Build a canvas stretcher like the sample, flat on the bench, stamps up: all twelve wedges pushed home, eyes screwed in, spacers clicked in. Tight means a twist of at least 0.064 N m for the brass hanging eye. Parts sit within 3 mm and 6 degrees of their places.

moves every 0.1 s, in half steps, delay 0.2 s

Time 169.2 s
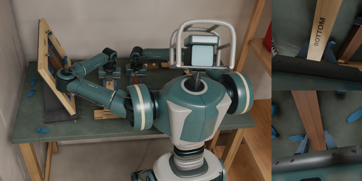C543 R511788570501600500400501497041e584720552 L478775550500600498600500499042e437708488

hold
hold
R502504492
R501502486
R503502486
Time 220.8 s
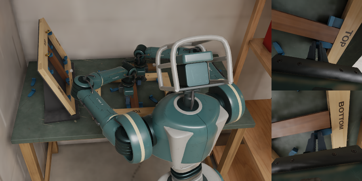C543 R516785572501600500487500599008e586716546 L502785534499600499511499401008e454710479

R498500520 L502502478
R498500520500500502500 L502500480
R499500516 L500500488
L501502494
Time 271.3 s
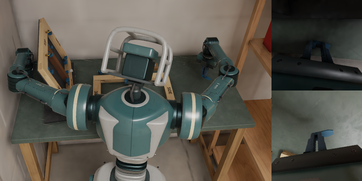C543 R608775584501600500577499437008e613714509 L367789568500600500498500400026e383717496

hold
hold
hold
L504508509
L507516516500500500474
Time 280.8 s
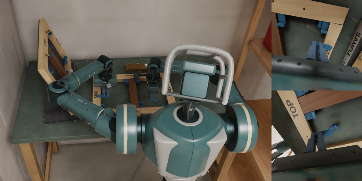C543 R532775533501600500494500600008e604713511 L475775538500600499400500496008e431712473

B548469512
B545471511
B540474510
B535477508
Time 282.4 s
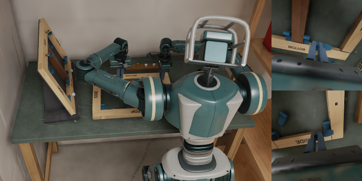C543 R549775574501600500487500599008e622713560 L491776574500600499401500489008e453712510

R498540500 L433528501500504500500
R500524498 L455530501
L484532499500502502500
L498530500
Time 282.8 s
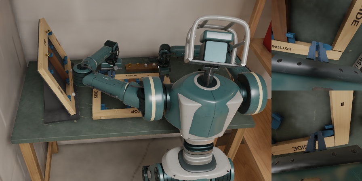C543 R548784573501600500487500599008e621717559 L478781575500600499400500492008e451714505

R500498500500500502500 L500528500500500500500
L500526500
L500522500
L500514500
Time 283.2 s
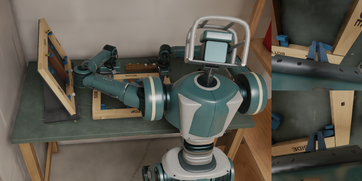C543 R548784573500600500487500599008e622718560 L477787574500600498400500493008e451717505

hold
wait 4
R498502500
hold
hold
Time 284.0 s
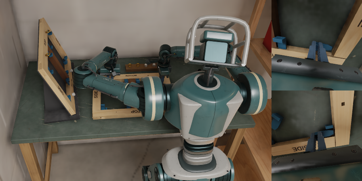C543 R548784573500600500487500599008e622718560 L477789574500600499400500493008e451718506

R500500500
hold
R502500502 L500500502
R503500507 L495496503
R502500509 L493494505
R501500506 L493496503
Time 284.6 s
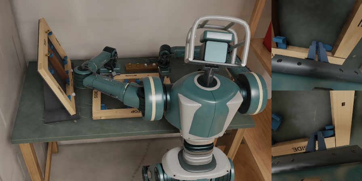C543 R548785573500600500487500599008e622718560 L477789575500600498400500493008e451718506

R499500504 L494498501
R499500506 L492500498
hold
L498500500
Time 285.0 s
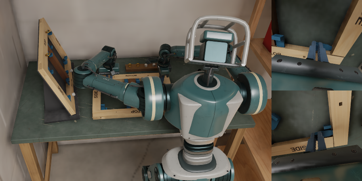C543 R548785575500600500487500599008e622718560 L476789575500600499400500493008e451717506

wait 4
L500500498
hold
hold
hold
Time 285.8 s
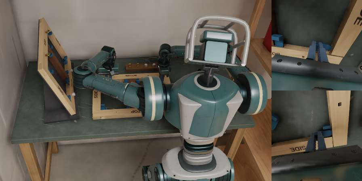C543 R548785575500600500487500599008e622718559 L475789575500600499400500493008e451717505

R500500510 L490500500
R498500520 L480500498
R498502520 L480500498
R499502514 L484500499
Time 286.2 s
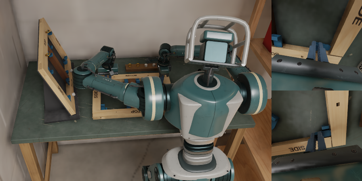C543 R548785577500600500487500599008e621718559 L473789575500600499400500492008e451717505

R500500508
R499500504500500500510 L498500500500500500510
R500500502500500500509 L500500500500500500509
hold
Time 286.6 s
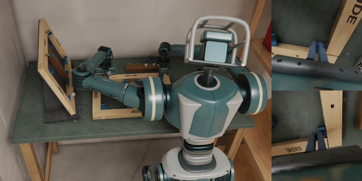C543 R548785579500600500487500599009e620718559 L471789574500600499400500492008e450717504

hold
R500496500 L500496500
R500478500 L500474500
R497458493500496500500 L497452507500496500500
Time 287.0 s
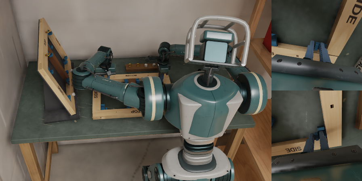C543 R548785580500600500487500599017e620719559 L471789574500600499400500492017e450717504

R484460466500482500500 L485456536500484500500
R468474437500464498509e496490499 L472474568500470500509e528488554
R460494421500454498500e471496494 L463496586500460500500
R458508414500452498500e467496492 L462512592500458500500
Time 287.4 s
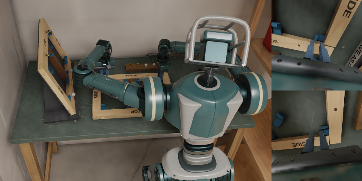C543 R545777574500600500477500597017e620715559 L468780580500600499401500484017e451715506

R456516412500450500500 L469524577500464500500
R458518414498450500500 L477526555502476500500
R468524435498464500500 L486516528502488502500
R481532460500478500500
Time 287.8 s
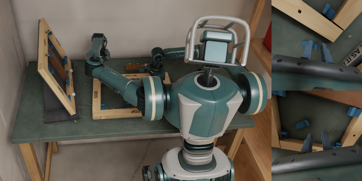C543 R537779558501600501446500584026e613715557 L462782596501600498409500459026e462716522

R493524484 L500502502
hold
hold
hold
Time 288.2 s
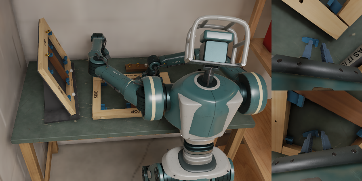C543 R533784548501600500431500573026e607718556 L460784600500600499411499454026e466718526

R500510500 L498510500
R500520500 L498520500
R500524500 L500524500
R500520500500500500474 L500522500500500500474
R500512500 L500512500
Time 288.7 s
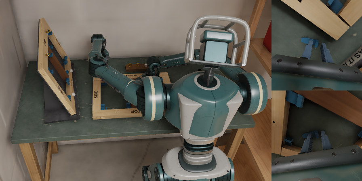C543 R533786548501600500432500573026e607719555 L460787600500600499411499454026e466719526

hold
hold
hold
hold
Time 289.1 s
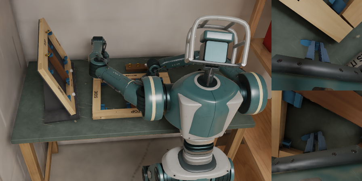C543 R533789548501600500431500573009e607720555 L460789600500600499411499454009e466720526

R502500500 L500498498
R504482501500502500500 L501476494500494500500
R510460500500510500500 L505452485500482500500
R533452496500536500500 L513452454500454500500
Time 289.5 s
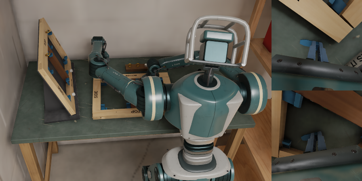C543 R533789548501600500431500573008e607720555 L460789600500600499411499454008e466720526

R556456495500562500500 L519468424500426500500
R562474494500568500500 L524478407500410498500
R560498495498564500500 L527484403500402498500
R545514497498550498500 L525494403498402498500
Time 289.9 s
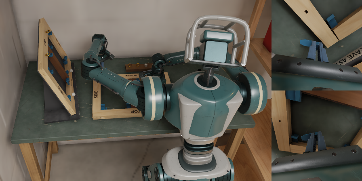C543 R540780547500600501453500588008e614715558 L462780590499600499432499427008e457715516

R523524498500524498500 L524508409498408498500
R506530499500506500500 L517524432498432498500e480502447
R500532500500502500500 L510538467498468498500e492504478
R500530502 L503536493e498506500
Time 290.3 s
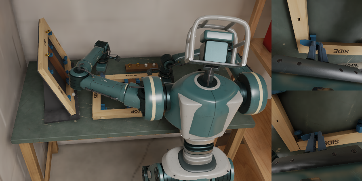C543 R549781547500600500486500599008e623715560 L467778572499600499488499401008e447714497

R500528500 L500518500500498500500
R500518500
hold
R500504500
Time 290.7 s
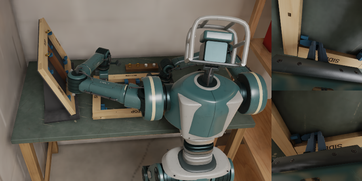C543 R549787547501600500487500599008e623719560 L469785565500600499511499401008e446715495

hold
hold
R500492500 L497502504
R502480498 L494504509
R503478493 L494504509
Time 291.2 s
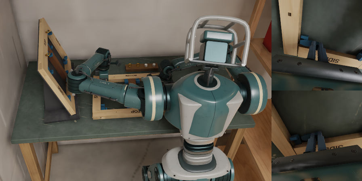C543 R549789547500600500487500599008e622719560 L469785565500600499511499401008e447715495

R503484486 L498502508
R504492480 L499498506
R505498476 L499498506
R504500478
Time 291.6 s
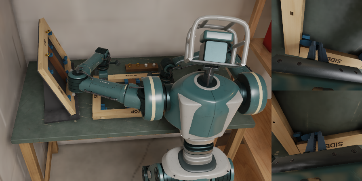C543 R550785545500600500487500599008e623717560 L468786567500600499511499401008e447715496

R504500480
R503500486
R500500492
R499500494
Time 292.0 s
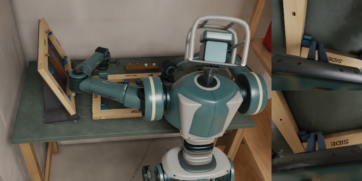C543 R551785540500600500487500599008e623717560 L468785568500600499511499401008e447715497

R501500494
hold
hold
R500500500
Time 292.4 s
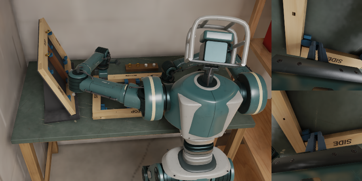C543 R551785538501600500487500599008e623717560 L468785568500600499511499401008e447715497

hold
R500500498 L500500502
R502500490 L500500510
R502500480 L499500518
R502500480 L498500520
R501500486 L499500516
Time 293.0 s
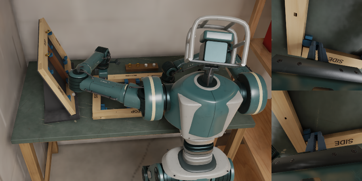C543 R551785537500600500487500599008e623717560 L468785569500600499511499401008e447715497

R502500492
R501500496500500500510 L500500502500500500510
R500500500500500500509 L500500500500500500509
hold
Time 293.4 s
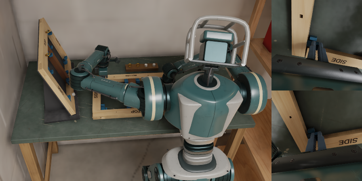C543 R552785534500600500487500599008e622717560 L468785572500600499511499401008e449715500

hold
hold
hold
R500496500 L500496500
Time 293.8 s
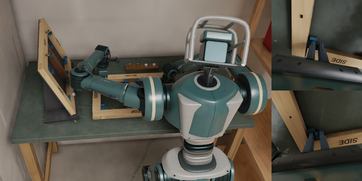C543 R552785534500600500487500599018e622717560 L468785572500600499511499401010e449715500

R500480500 L500474500
R504462503 L505454507
R523458519 L528456532
R546464537500500500507 L556470560500500500507
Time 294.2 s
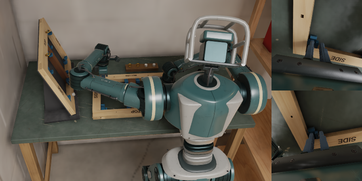C543 R552782534501600500487500599017e622716560 L468782572500600499511499401017e448715500

R563480551 L571488577
R572494557 L574500582e556496588
R574502559 L574504582e563496584
R570504557 L576502582
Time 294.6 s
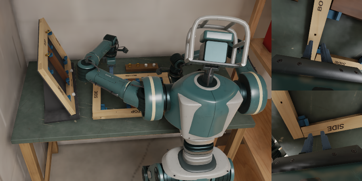C543 R562775543500600500487500599024e633712561 L480776586500600499511499401024e455713512

R557504544 L576504582
R541502532 L574506582
R519500516 L559508564
L540508545
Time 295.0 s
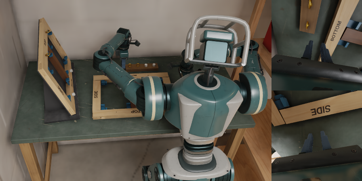C543 R576776554500600500487500599024e650712559 L497777604500600499511499401024e471713531

L520504522
L507502507
hold
hold
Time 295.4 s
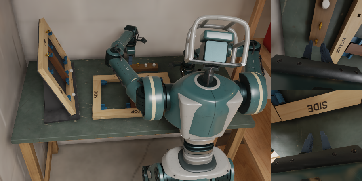C543 R578776555501600500487500599024e653712558 L505778612500600499511499401024e485715540

L498512500
L498524500
L498530500500498500500
L500524500500498500476
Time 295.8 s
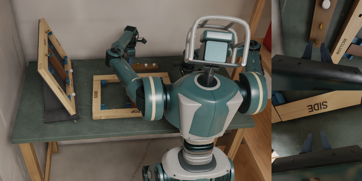C543 R578776555501600500487500599024e653712558 L505780612500600499511499401024e485716540

L500514500
hold
L500500500
L500500500
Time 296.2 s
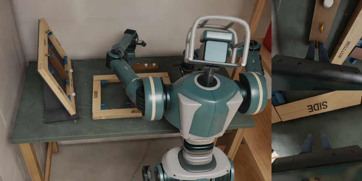C543 R578776555501600500487500599024e653712558 L505784612500600499512499401008e485718540

hold
L500496500
L500478500
L505460497500494500500
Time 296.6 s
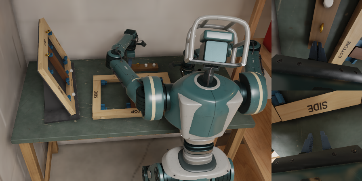C543 R578776555501600500487500599024e653712558 L505784612500600499512499401003e485718540

L522452480500472500500
L542454461500448500500
L557472448500428500500
L569490440498414500500
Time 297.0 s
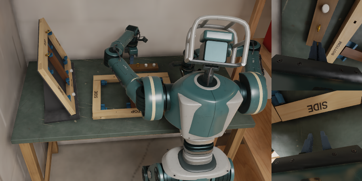C543 R578776555501600500487500599024e653712558 L508776609500600500526500404003e483714539

L571498439498410498500e487486491
L573498437498408498500e491482492
L576498433498406500500
L574498435498408500500
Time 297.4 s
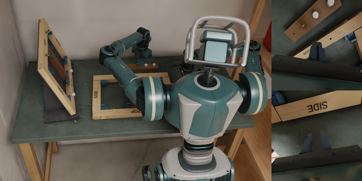C543 R578776555501600500487500599024e653712558 L521773598499600500573500432003e478710536

L559500448498424500500
L542500463498446500500
L522498480500470500500
L507498493500488500500
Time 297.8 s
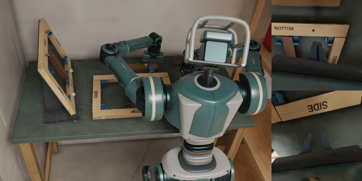C543 R578776555501600500487500599024e653712558 L537773583499600499600501495003e479708536

L500500500
hold
hold
B499501505
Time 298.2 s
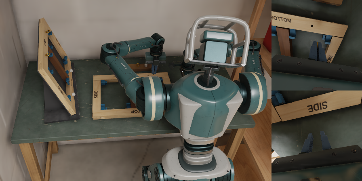C543 R578776555501600500487500599024e653712558 L539773582499600499600501505003e479707536

B497503514
B495506525
B494508536
B492510546
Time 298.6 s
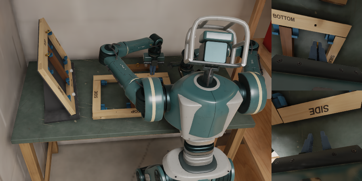C543 R574776555501600500484500599024e650712559 L535773580499600499600501507003e478707534

B490511554
B489512561
R500500500 B488514568
B487515573
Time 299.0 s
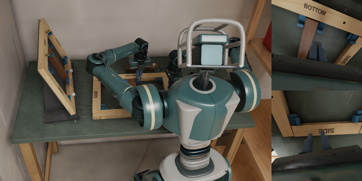C543 R560776550501600500472500596024e633712564 L517773570499600499598501520003e465707516

B486515575
B485516577
B486516576
B486515576
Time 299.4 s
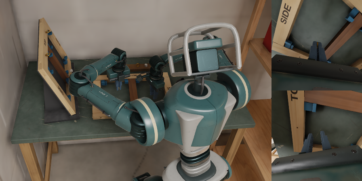C543 R536776537501600500452500587024e604712567 L490773547500600499591501541003e451708483

B487515573
B487514569
B488513563
B490511555
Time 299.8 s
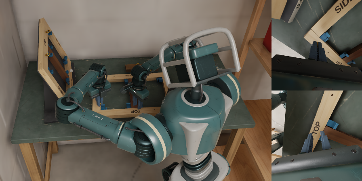C543 R512776515500600501431500572024e574712563 L465773513500600499578501563003e445708445

B492510548
B494508538
B495506528
B497504517
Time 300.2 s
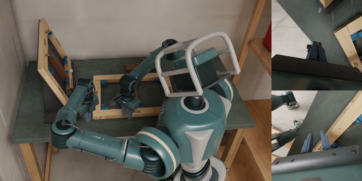C543 R501776499500600501420500560024e553712555 L454773489500600499566501575003e446708417

B499502507
hold
hold
hold
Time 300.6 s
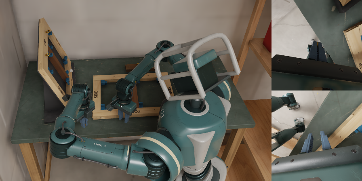C543 R498776494500600501417500556024e545712552 L452773482500600499563501578003e447708407

hold
R503500525500506500500
R508500553500510500500
R513500580500516500500
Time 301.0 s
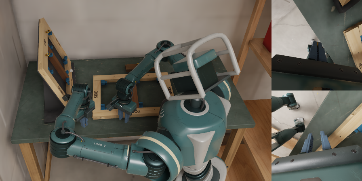C543 R498776494500600501417500556024e546712552 L452773482500600499563501578003e447707408

R515502599500520500500 L504500503500498500500
R518502607500522500500 L519502518500488500500
R518502607500522500500 L540504536500476500500
R516500607500522500500 L558506556500464500500
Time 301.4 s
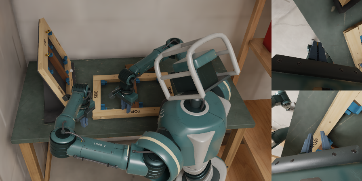C543 R500776513500600500426500567024e558712559 L453773483500600499561501579003e447707408

R516500605502522500500 L572508571500454500500
R518500607502522500500e555494513 L581510577500450500500
R518500607500522500500 L581510575502450500500
R516502605500522500500 L579510575502448500500
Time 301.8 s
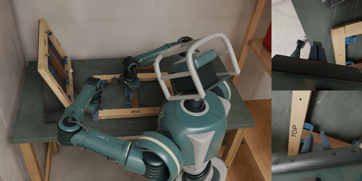C543 R504776537500600501438500579024e573713564 L467774496500600498536502593003e450708421

R517502603500522500500 L574510571500450500500
R516500607502522500500 L562510559500460500500
R518500607502522500500 L545510541502472500500
R517500603500522500500 L520506520502486500500
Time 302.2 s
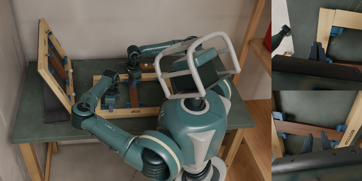C543 R507776557500600500451500587024e582713565 L482776510500600498503502600003e460709439

R514500605500522500500 L505502505
R516500605502520498500
R516500605502520498500 L500500500
R516502605502522500500
